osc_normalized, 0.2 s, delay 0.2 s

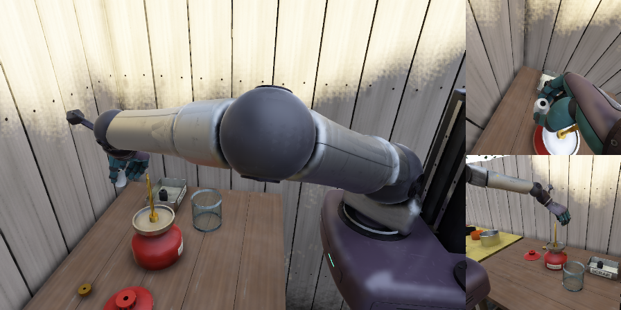R 661 -116 1071, 41 -5 -91, -11 -99 1, 24, tips 15 28 124, 22 66 125, 4 67 125, -12 61 122, -27 63 109. Base. Camera 311 483 1457, 8 -88 -46, -100 -9 1

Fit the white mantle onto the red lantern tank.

[-0.170, 0.026, 0.125, -0.007, 0.005, -0.024, 0.81, 0.000, 0.000, 0.000, 0.000, 0.000, 0.000, 0.000, 0.000, 0.000, 0.000, 0.000, 0.000, 0.000, 0.000, 0.000, 0.000, 0.000, 0.000]
